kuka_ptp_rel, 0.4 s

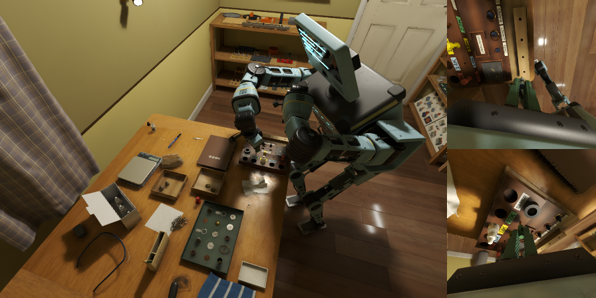R joints 138 8 -100 80 121 -95 57, 473 -11 74, -36 -9 -93, 23 -97 0, 11. L joints 136 -1 -84 118 102 -91 70, 291 -66 99, 1 0 -100, -76 -65 -1, 11. Torso joints 259. Base. Camera 806 665 843, -17 -67 -72, -97 25 0

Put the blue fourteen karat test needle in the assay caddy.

R: PTP_REL {A1 -0.89, A2 0.03, A3 -0.37, A4 0.13, A5 -0.79, A6 0.68, A7 -0.09}
R: GRIP(8.1)
L: GRIP(7.9)
